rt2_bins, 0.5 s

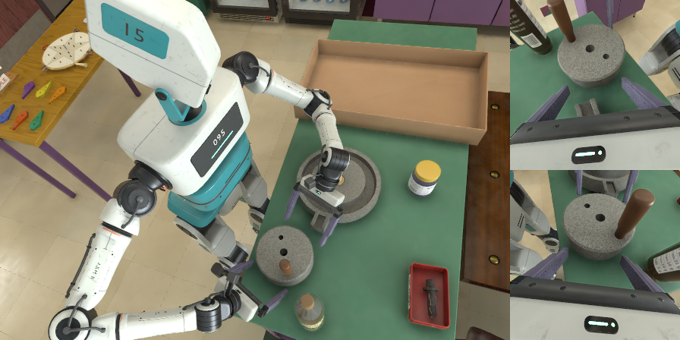R 351 -196 30, 10 66 -74, 99 -15 0, 128. L 380 -4 48, -10 -62 -78, -99 15 0, 128. Base. Camera 621 -327 1083, -41 35 -84, 83 54 -18

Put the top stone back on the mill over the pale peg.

0 128 128 128 128 128 128 0 128 124 124 128 128 128 0 128 128 128
